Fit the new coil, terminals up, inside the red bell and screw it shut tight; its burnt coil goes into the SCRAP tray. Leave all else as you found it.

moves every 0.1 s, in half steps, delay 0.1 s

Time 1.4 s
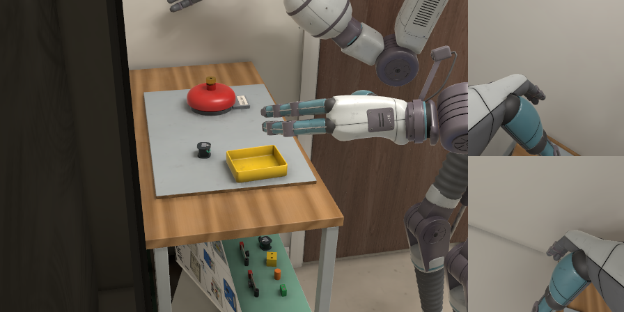C530 R466611648416524452465543583119t521486652i530630654m506630655e614656649 L528610472437533570577516562119t521513652i530370654m506370654e681650477

hold
B500502500
B501506500
B502512500
B502518500
B503524500
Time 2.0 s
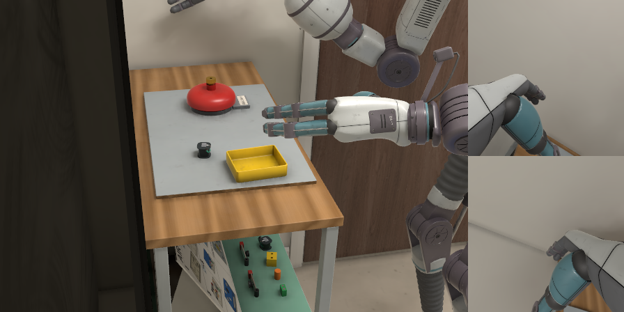C530 R466611645416524452465543583119t521486652i530630654m506630655e614656646 L528609470437533570577516562119t521513652i530370654m506370654e681650474

B504528500
B504531500
B504534500
B504535500
B505535500
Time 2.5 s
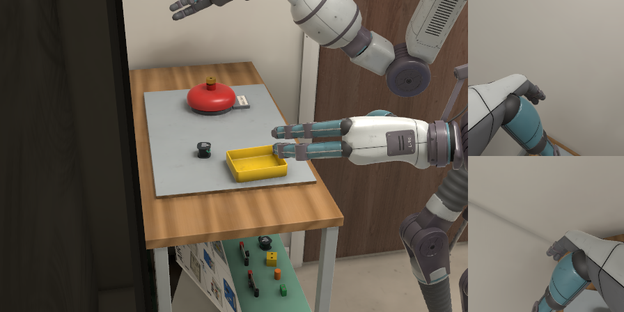C530 R469611628416524452465543583119t521486652i530630654m506630655e617656631 L531609453437533570577516562119t521513652i530370654m506370654e684650459

B505534500
B504533500
B503530501
B503525501
B503520500
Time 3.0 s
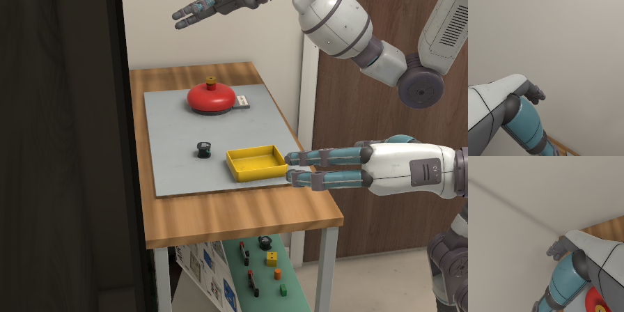C530 R473611609416524452465543583119t521486652i530630654m506630655e621656610 L535610433437532570577516562119t521513652i530370654m506370654e688650439

B502515499
B501509500
hold
hold
hold
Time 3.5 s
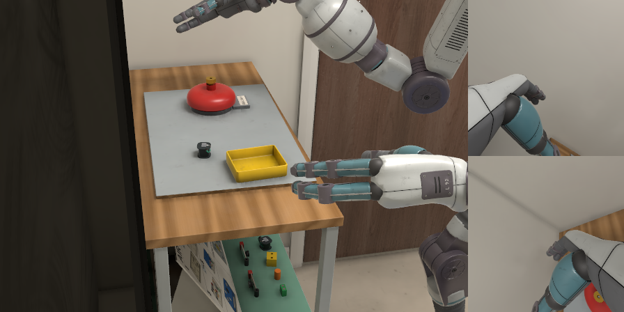C530 R474611604416524452465543583119t521486652i530630654m506630655e622656606 L536610429437532570577516562119t521513652i530370654m506370654e689650434

hold
hold
hold
hold
Ri501500500m501500500
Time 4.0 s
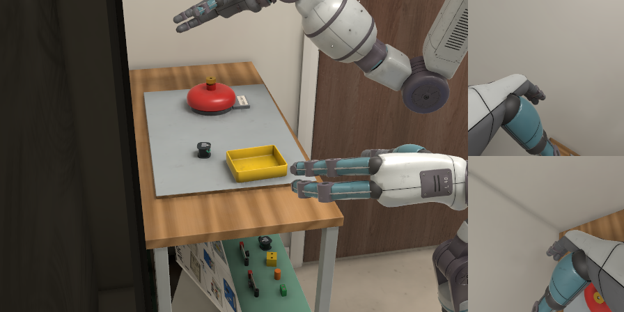C530 R474611605416524452465543583119t521486652i530630654m506630655e622656606 L536610430437533570577516562119t521513652i530370654m506370654e689650434

Ri503500500m502500500
Rm503500500
Ri503501500
hold
hold
hold
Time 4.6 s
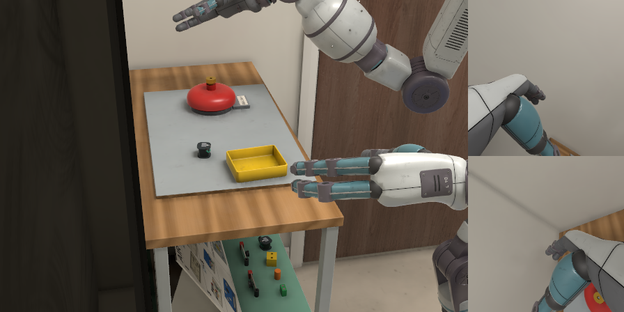C530 R474611605416524452465543583119t521486652i534630654m509630655e622656606 L536609430437533570577516562119t521513652i530370654m506370654e689650434

Ri500499500
R502502498502500494500t500503501i500496501m500496500
R502506496507500489500t500507501i500493501m500493500 L500500500
R504510496510502481500t500510501i500491501m500490500
R506514495512502473500t500511500i500490500m500489500
R506514495517502469500t500510500i500490500m500489500
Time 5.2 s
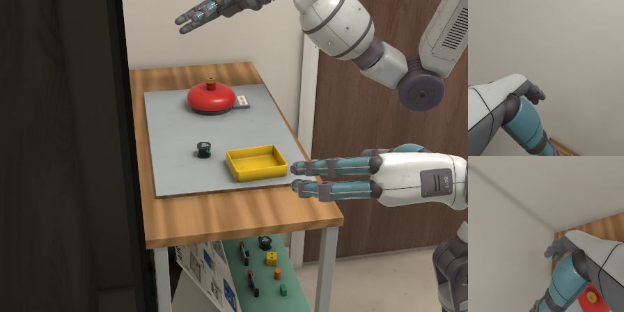C530 R475614604419539455472542586102t522497653i534619655m509620654e617654608 L536609430437533570577516562119t521513652i530370654m506370654e689650434

R507516493517502465500t500510500i500490500m500489500e448480522
R507516493517502465500t500510500i500490500m500489500e444478522
R507518493517502465500t500511500i500489500m500489500e444476518
R507520491517502465500t500511500i500489500m500489500e445476514
R505516490517502465500t500501500i500501500m500499500e443472511
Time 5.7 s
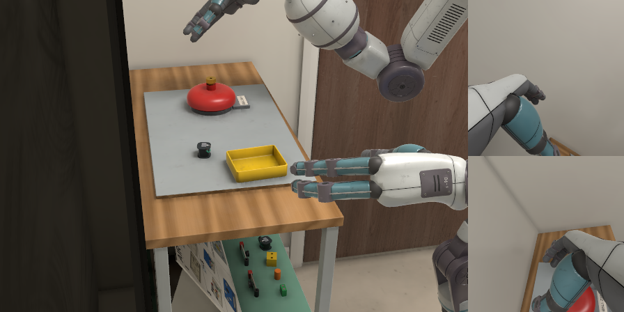C530 R477619603433565464485535592072t521511653i534604655m509604655e606650611 L536610430437533570577516562119t521513652i530370654m506370654e689650434

R505518490517502465500t500510499i499496499m500495499
R505516492517502467500t500499500i500498500m500498500
R504516494512500473500t500502500i500495500m500495500
R500508496507500483500t500502500i500499500m500499500e474488494
R498502498505500490500t501518498i499492499m500493498e486508431
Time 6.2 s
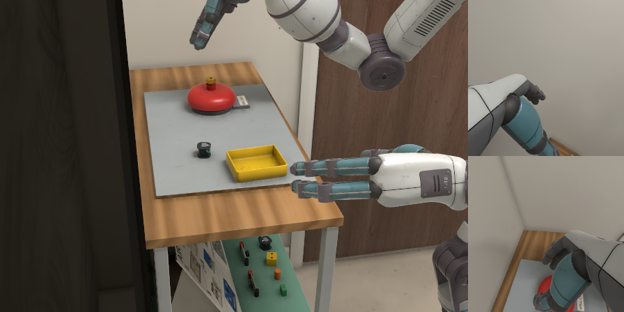C530 R480625602453585476496525597061t521516653i534598655m509598654e593644613 L536610430437533570577516562119t521513652i530370654m506370654e689650434

R502506498505500490500t500501500i500499500m500499500e491522367
R504512494507500487500t500500501i500499500e492516377
R503512492509502487500t499493501e489502415
R502514496512504481500e484492400
R506524495514504473500e478486378
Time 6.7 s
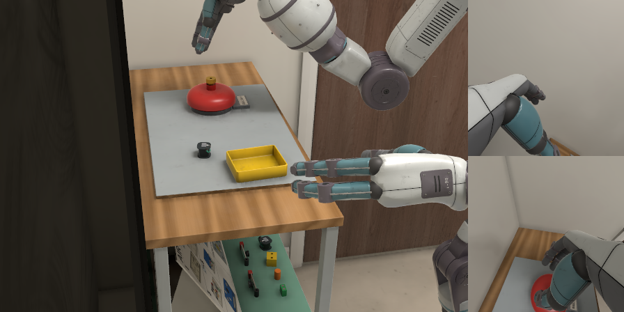C530 R481627602465592482500519598055t521520653i533596654m509596654e589645584 L536609430437533570577516562119t521513652i530370654m506370654e689650434

R507526489517502467500e475478382
R507528487519502465500e478476404
R505524488519502469500e482474428
R505524492516502471500e486480447
R504518496514502479500e489484463
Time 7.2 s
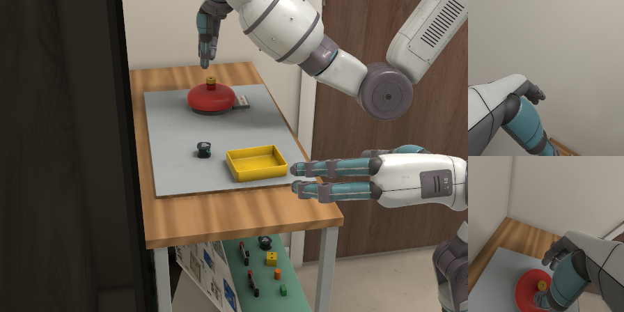C530 R484634600491599495505506600056t521520653i533596654m509596654e584640563 L536610429437533570577516562119t521513652i530370654m506370654e689650434

R502514496509502485500e494490477
Re497494490
hold
hold
hold
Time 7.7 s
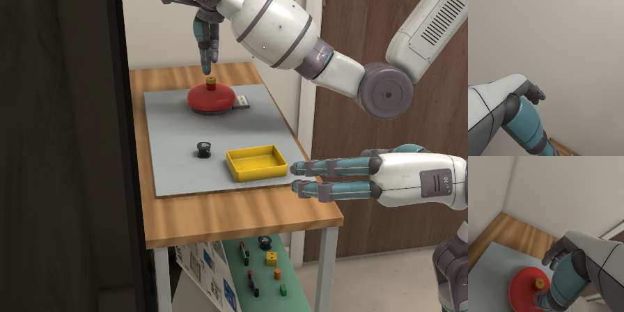C530 R484636599500600500507500600056t521520653i533596654m509596654e582638557 L536610430437533570577516562119t521513652i530370654m506370654e689650434

hold
hold
R500502502
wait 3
R502506502500504500500t500504500i500497500m500497500
R504514502500506500500t500508500i500494500m500494500
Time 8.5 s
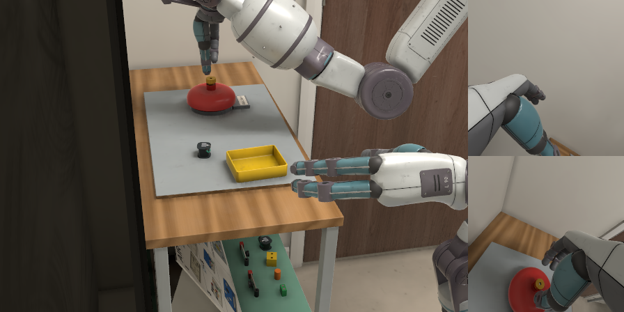C530 R484636600500600500507500600056t521520653i533596654m509596654e582638558 L536609430437533570577516562119t521513652i530370654m506370654e689650434

R506520502500508500500t500511500i500491500m500491500
R506522502500510500500t500511500i500490500m500490500
R506524502500510498500t500511500i500489500m500489500
R504526502500508498500t500510500i500489500m500489500
R502524502500508500500t500502499i500499500m500499500
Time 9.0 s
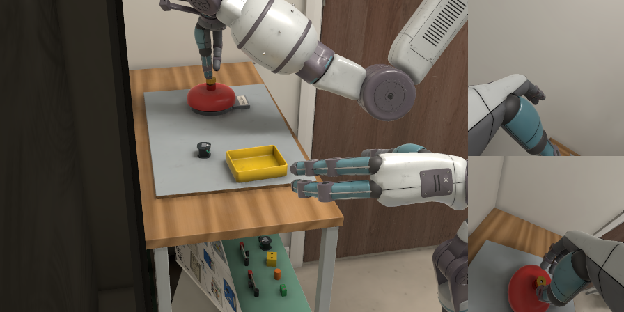C530 R486641601500600500515500599030t521533653i533583654m509584654e583638556 L536609430437533570577516562119t521513652i530370654m506370654e689650434

R502520500500510500500t501514496i499493498m500493498
R500516500500510500500t500501500i500498500m500498500
R500516500500508500500t500496501i501497501m500496501
R500518502t500497501i501503501m500501501
Rt501506498i500500499m500499499
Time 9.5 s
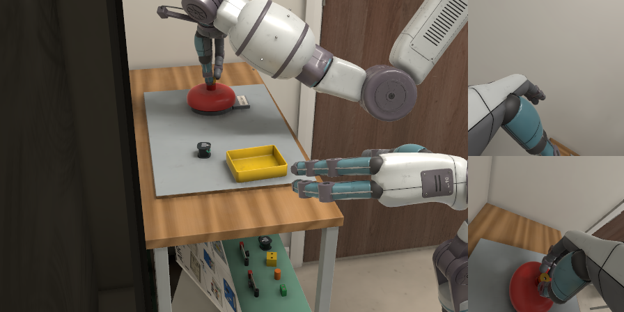C530 R486646600500600500523500597018t521538653i533576655m509577654e584638555 L536610429437533570577516562119t521513652i530370654m506370654e689650434

R500502502t501509498i499497499m500497498
Rt501510498m500496499
Rt501510498i500497499m500496499
R500498502502496500500t501510498i500497499e505508514
R500498504500466500500t501511497m500496498e525532564
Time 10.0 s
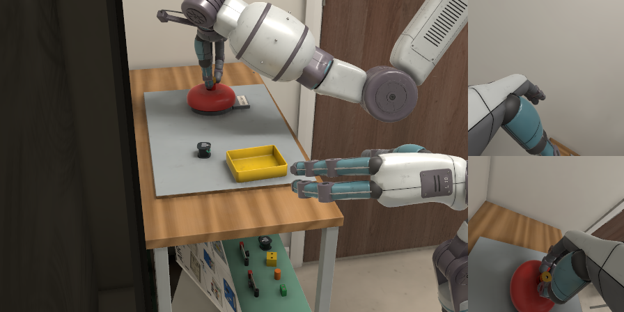C530 R486647600500600500523500597016t521538653i533575654m509575654e584639556 L536610429437533570577516562119t521513652i530370654m506370654e689650434

R500500504500440502500t501512497i499496499m500495498e545546586
R502500504500454502500t501513497
Rt501514496i499495499m500495498
R498498502500496500500t500515496
Ri499494498m499494498
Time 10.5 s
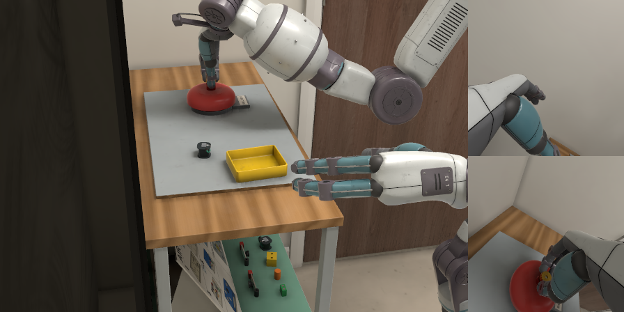C530 R486647601500600500493500600015t523539653i533575654m509574654e591645567 L536609430437533570577516562119t521513652i530370654m506370654e689650434

R500500502t500516495
R500500502498492500500t500517495i499493498m500493497
R500500502498458500500t500518495m500493497
R500500504500422502500t500518494e553534566
R500498504500404504500t500520494i499492498m500492497
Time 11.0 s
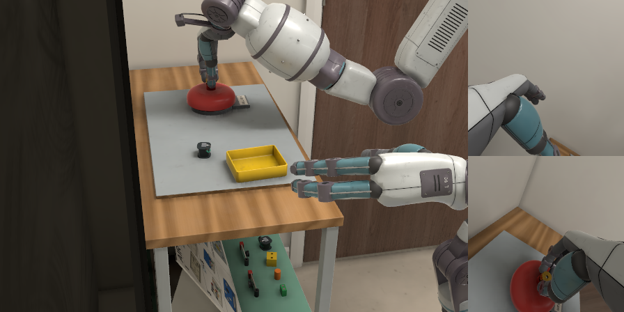C530 R486648601501600500479500598015t522539653i533575654m509575654e593647570 L536610430437533570577516562119t521513652i530370654m506370654e689650434

R500498504500400504500t500520493i499492497
R500498504498400502500e548518600
R500498504498400502500t500519494i499493498
R498498504498400504500
R500498504498400504500t500518494m499493497
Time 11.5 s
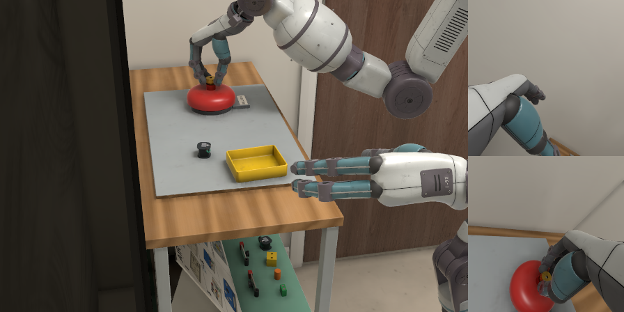C530 R486648600501600501410501543015t522539653i534574654m509574654e606653595 L536609430437533570577516562119t521513652i530370654m506370654e689650434

R500498502498400502500i498494498
R498498502496400502500t500517495
R498498502496400502500t500516495e475462592
R500498502496400502500
R498498502496400500500e448448568
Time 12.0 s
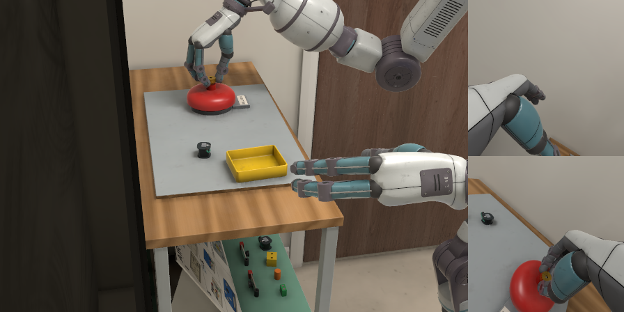C530 R487648600500600502416501446015t522540653i533575654m509575654e604644627 L536609430437533570577516562119t521513652i530370654m506370654e689650434

R498496500498408500500
R498496500498442500500t499518495i499492497
R500498500498478500500
R500496500
R500496500498500500500
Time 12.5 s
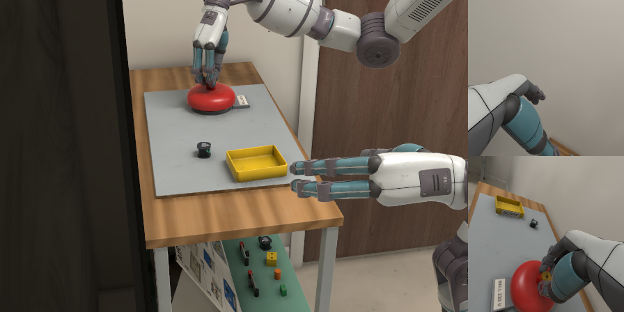C530 R487648601500600501456500410015t521540653i533575654m509575654e596637635 L535610430437533570577516562119t521513652i530370654m506370654e689650434

R498498500
Rt500513496i499495498m500494497
Rt500504499i500498499m500498499
Rt500499500i499500500m500501500
R500498498500502500500i500501500
R500498500500510500500m500501500
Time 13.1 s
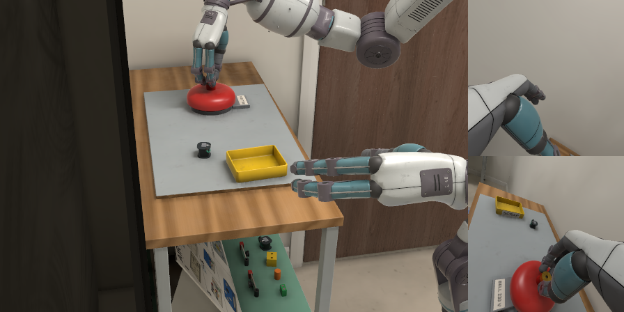C530 R486647601500600500456500410018t521538653i533576654m509576654e596637635 L536609430437533570577516562119t521513652i530370654m506370654e689650434

R498500502500546498500t500500499i500501500m500501500e530528476
R498500502500586498500t500498500i500503500m500503500
R502502500500608498500t500496500i500505500m500505500e560556433
R502498500502612500500t500496500i500506500
R502500498502612500500t500498500i500503500m500503500e532546398
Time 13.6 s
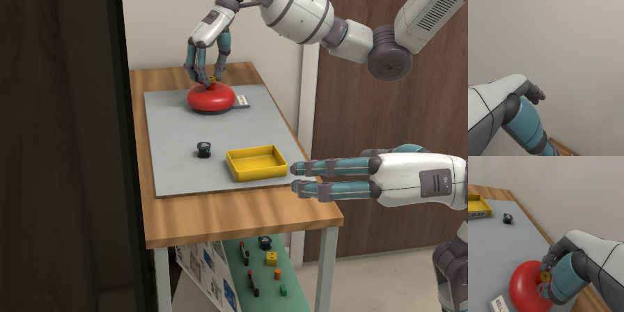C530 R486647601501600499410501455025t521535653i533580654m509580654e607647621 L536609430437533570577516562119t521513652i530370654m506370654e689650434

R500502500502612500500
R500502498502612498500
R500500498504610498500
R500500496504610498500
R500500496504612496500
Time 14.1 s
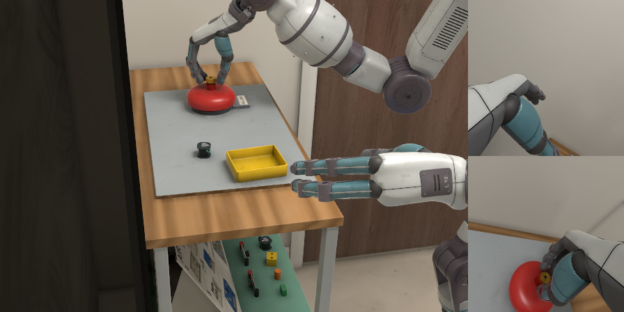C530 R486647601500600498411501545029t521533653i533582654m509582654e607653596 L536609430437533570577516562119t521513652i530370654m506370654e689650434

R500500496504612496500
R498500496504610496500e431462404
R498502496504608496500
R498500498502602496500e425438390
R500500496502568496500e448448403
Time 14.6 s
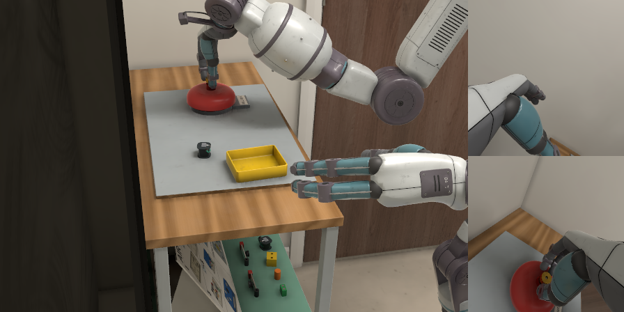C530 R486647601499600499493501600029t521533653i533582654m509582654e591645568 L536609430437533570577516562119t521513652i530370654m506370654e689650434

hold
hold
R502500502502500498500
hold
Rt501502500i500501500m500499500
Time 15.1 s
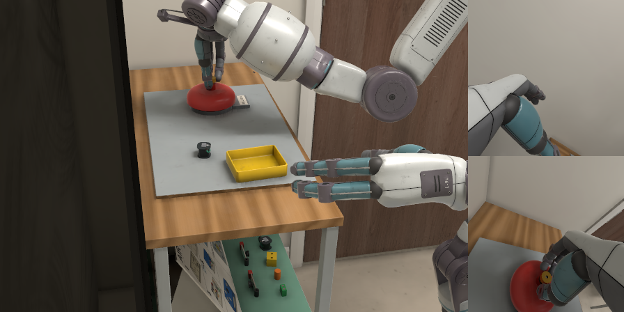C530 R486647601500600500523500597029t521533653i533582654m509582654e584639556 L536609430437533570577516562119t521513652i530370654m506370654e689650434

R500500498t501505500i500497500m500496500
R500498500t500506500m500495500
R500498502t500505500m500495500
R500500504t500499500i500496500m500495500
R500500504500498500500
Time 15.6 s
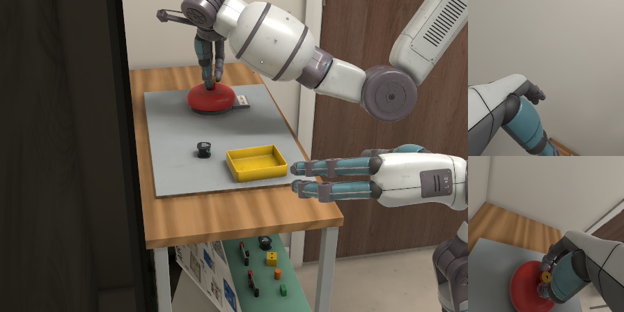C530 R486647601500600500523500597021t521537654i533579654m509577654e584639556 L536609430437533570577516562119t521513652i530370654m506370654e689650434

R500500502500496500500i500496500
R500498502500466502500t501506499i500500499e525532560
R500500502500426502500t502518495i499495498m500494497e555556619
R502502502500402500500t502523493i499493497m500490495e570558622
R502500502498392502500t501525492i499492498m500490495
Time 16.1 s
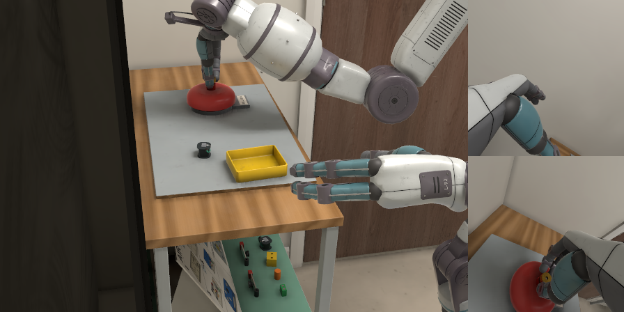C530 R486647601500600501487499599016t523538653i533574653m509574654e593648574 L536610429437533570577516562119t521513652i530370654m506370654e689650434

R502500502498390502500t500527491i499492498m499488495e570536600
R502498502498388504500t500529490i498490497m499487495
R500500504498388504500t500531488i498488496m499486494
R500500504498388504500t499528489i498489496m499487494
R502500502496388502500t498525491i499490497m499488495
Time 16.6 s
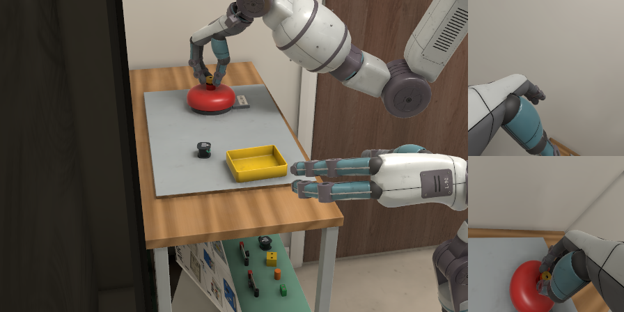C530 R486647600501600501413500549014t524540653i533575653m509573654e606653596 L536609429437532570577516562119t521513652i530370654m506370654e689650434

R502500502496390502500t498522492i499491497m500489495
R500500502496390502500t497520493i499491497m500490495
R502500500496388502500t497518494i498492498m500491496
R502500498496388502500t496517494i498493498e457446585
R500500498496388502500
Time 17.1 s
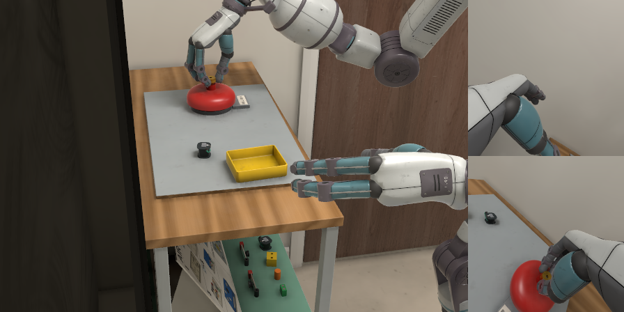C530 R487648600500600502414501449014t523541653i534575654m508575654e606644628 L536609430437533570577516562119t521513652i530370654m506370654e689650434

R500500498496416500500t498516495i499494498
R500500498496462498500t499518495
Rt500519494i499494498
Rt500520494
R500500498t500519494
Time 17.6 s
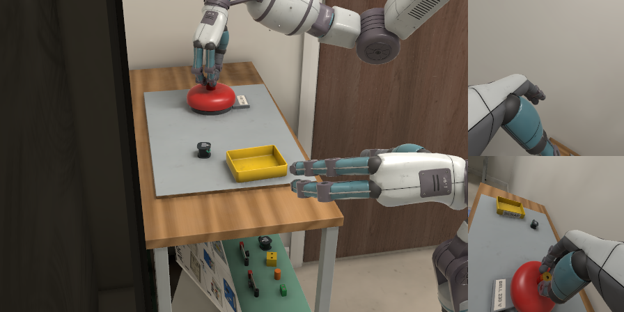C530 R487648600500600500456500410015t521539653i533574653m508575654e596635638 L536610430437533570577516562119t521513652i530370654m506370654e689650434

R500500498500502500500t500509497i500497499m500495498
Rt500499500i501500500m500499500
Ri500501500m500501500
R500500498500502500500
R500502500500532500500t500500499i499502500m500501500e522522482
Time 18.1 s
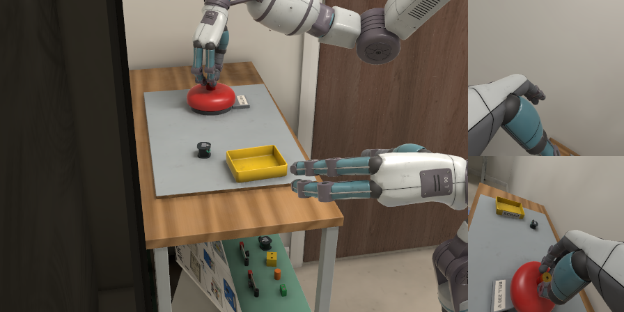C530 R487648600500600500456500410018t521536653i533574654m508576655e597635638 L536609430437533570577516562119t521513652i530370654m506370654e689650434

R500502502500574498500i500502500m500502500
R500500502500602498500t500497500i500504500m500505500e559556443
R500496502500612500500t500496500
R500498502500612500500t500498500i500503500e538550405
R498498502502612500500m500502500
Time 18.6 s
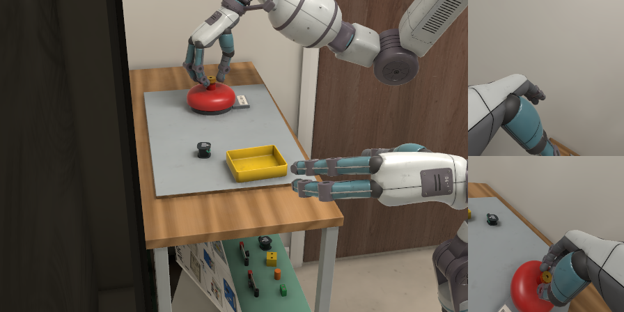C530 R487648600501600499406501466026t521534653i533579654m508581655e607645627 L536609430437533570577516562119t521513652i530370654m506370654e689650434

R498498502504614498500
R498500500504614498500t500500501i500501501
R498498498504612498500i500502501m501500500
R498498498504612498500m501500500
R498498498504612498500
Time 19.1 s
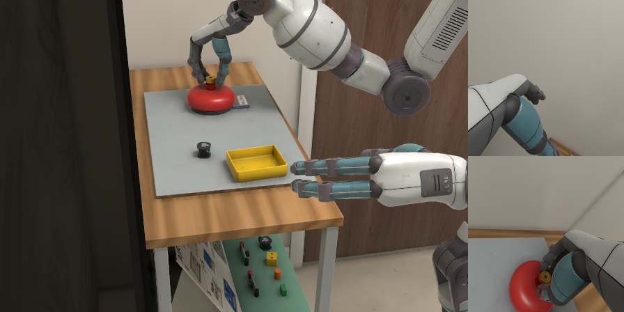C530 R486647601500600498423502564028t521533653i533581655m509582655e605652596 L536609430437533570577516562119t521513652i530370654m506370654e689650434

R498498498504612498500e434470398
R498498500504608496500
R498498502504600496500e427448386
R498498500504584496500e436440368
R500498494504546496500
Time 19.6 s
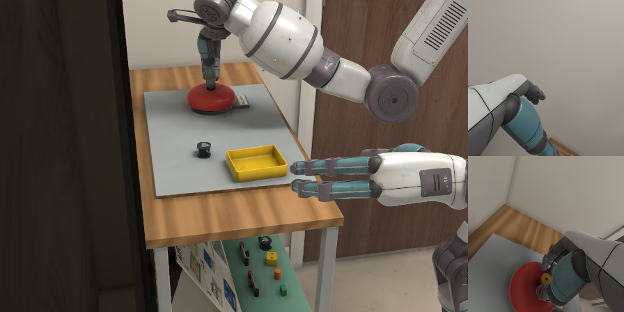C530 R486647602499600498517502599029t521533654i533582655m509582655e585641559 L536610430437533570577516562119t521513652i530370654m506370654e689650434

R502498496504516498500e488484471
hold
R500498502
hold
hold
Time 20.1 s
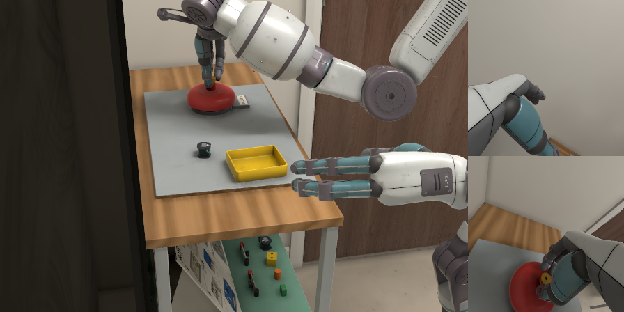C530 R486647602500600500523500597028t521533654i533582655m509582655e584639556 L536609430437533570577516562119t521513652i530370654m506370654e689650434

hold
R500500498
hold
hold
hold
Rt500504500i501498500m500497500
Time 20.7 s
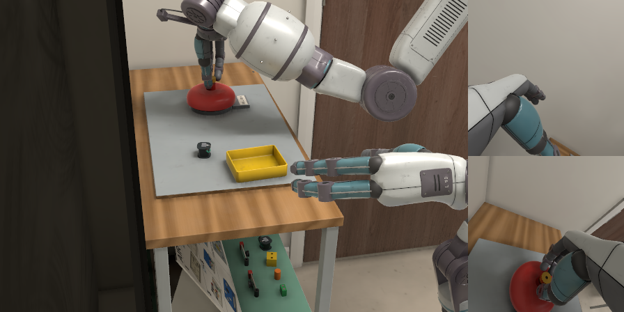C530 R486647601500600500523500597028t521533654i533582655m509582655e584639556 L536609430437533570577516562119t521513652i530370654m506370654e689650434

R500500500500498500500t500506500i501495500m500495500
Rt500506500i500495500m500494500
R500500500t500501500i500495500m500495500
Rt500505498i499499499m500499499
R500500500500492500500t501514496i499496498m499496497e505508514
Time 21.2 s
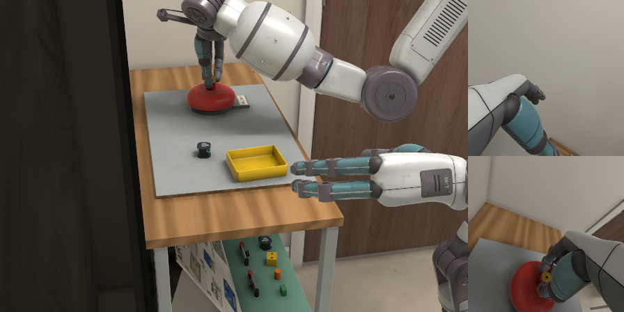C530 R486647601500600500523500597019t521537654i534576655m509576655e584639556 L536609430437533570577516562119t521513652i530370654m506370654e689650434

R498500502500458500500t502518495i499494498m499494497e530538577
R500500504500420502500t502520494i499492498m499491497e556556621
R502500504498398502500t503527490i498489496m500487494
R502500504498392502500t503530489i498489496m500487494e572542602
R502500504500390502500t502528490i498490497m500489495
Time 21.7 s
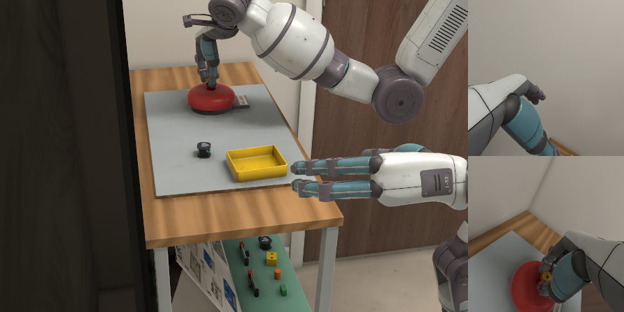C530 R486647600501600500454500589014t522540653i533574653m509575653e598650580 L536609430437533570577516562119t521513652i530370654m506370654e689650434

R500500504498388504500t501527490i499491497
R500500504498388504500t501525491i499492497m499490496e549510618
R500500504498388504500t501523492m499491496
R500500502496388504500t501522492i498493497
R500500502496388502500t500521493i498493498
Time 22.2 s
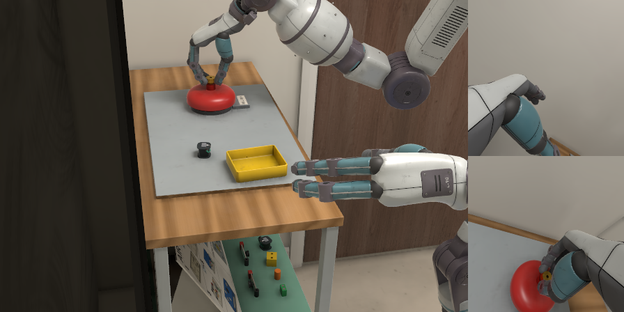C530 R487648600501600502400501505014t522541653i534574653m508575654e609651611 L536609430437532570577516562119t521513652i530370654m506370654e689650434

R500500500496388502500e487460611
R500500500496388502500
R498500498496388502500e452446578
R498500498496392502500
R498500498496426502500
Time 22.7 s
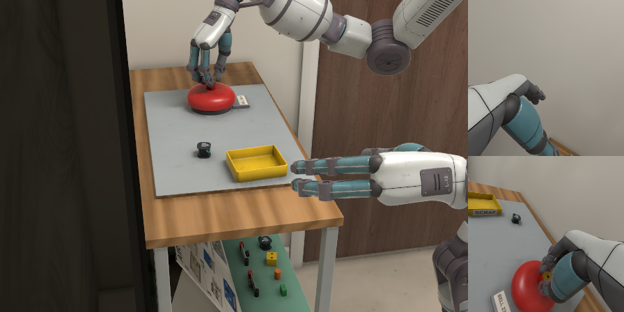C530 R487648600500600502436501423014t521540653i533574654m508576654e603641633 L536609430437533570577516562119t521513652i530370654m506370654e689650434

R498500496496470500500
hold
hold
Rt501517494i499495498m500492497
Rt501507498i500498499m500497499
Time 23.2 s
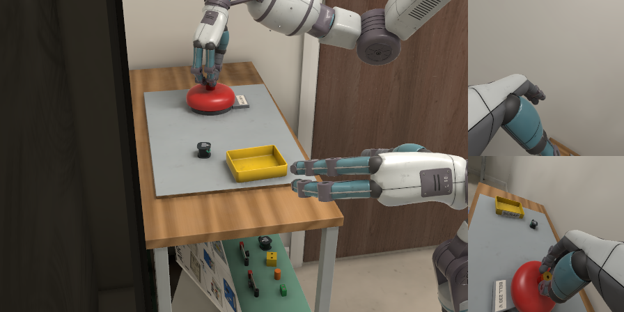C530 R487648600500600500455500411014t520540653i533573653m508576654e597635638 L536609430437533570577516562119t521513652i530370654m506370654e689650434

Rt501500500i500501500m500500499
R500500496500508500500m500501500
R500500498500546498500t501500500i500501500m500501500e530528476
R498500500500588498500i500502500m500501500
R500500502500608500500t500499500i500503500m500503500e559556435
R500498502500612500500t500497499i500504500m500504500
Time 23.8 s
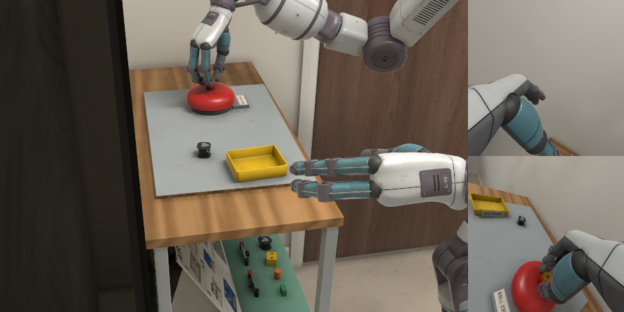C530 R486648600501600500429501430019t520537653i533575654m508578654e602641633 L536610430437533570577516562119t521513652i530370654m506370654e689650434

R498498502502612500500i500503500e530548400
R498500502502612500500t500498500m500501500
R498498500502612498500
R500498498504612498500
R498498498504612498500t501499500i500501500m501500500
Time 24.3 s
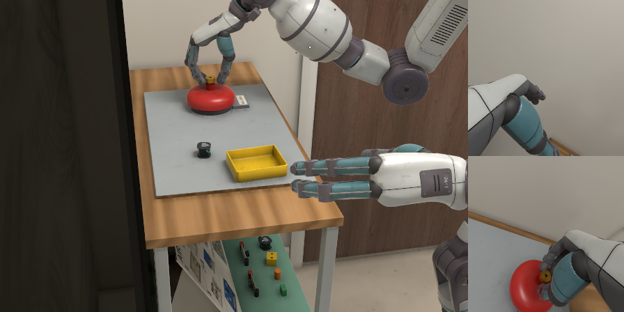C530 R486647601501600498407501536025t520535653i533580654m508581654e607652600 L536609430437533570577516562119t521513652i530370654m506370654e689650434

R498500498504612498500m501501500
R498498498504612496500i500502501m501501501e436476393
R498498498504610496500
R496498498504604496500
R496496498504598496500e428440372
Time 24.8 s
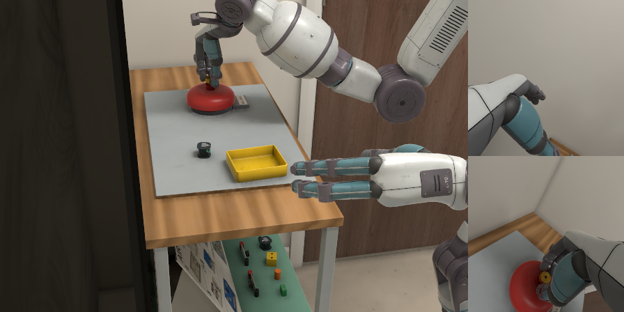C530 R486647601499600498473502596028t521534653i533582655m509582655e594648576 L536610430437533570577516562119t521513652i530370654m506370654e689650434

R498498498504570496500e448444379
R501498492504532498500
R502500498504508498500
hold
hold
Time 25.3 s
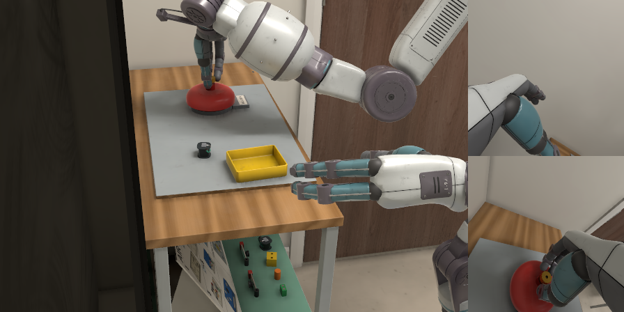C530 R486647601500600500523500597028t521533653i533582655m509582655e584639556 L536610429437533570577516562119t521513652i530370654m506370654e689650434

hold
Rt500501501i500498500m500497500
Rt500504501i500495500m500494500
R500502500500498500500t500505500
Rt500506500i500495500m500495500
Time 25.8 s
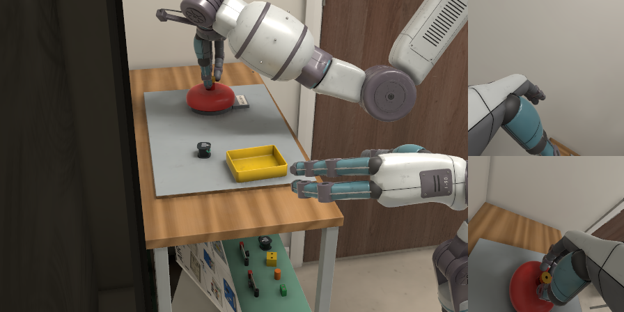C530 R486647601500600500523500597023t521535654i533579655m509578655e584639556 L536610430437533570577516562119t521513652i530370654m506370654e689650434

Rt500504499i500499499m500498499
R498500502500492500500t501515496i499494498m499494497e503506512
R498500504500458502500t503526491i499490496m499489494e530536575
R500500504500422502500t503527490i499489496m499488494e557556619
R502500504498400502500i499489497m500487495e571554616
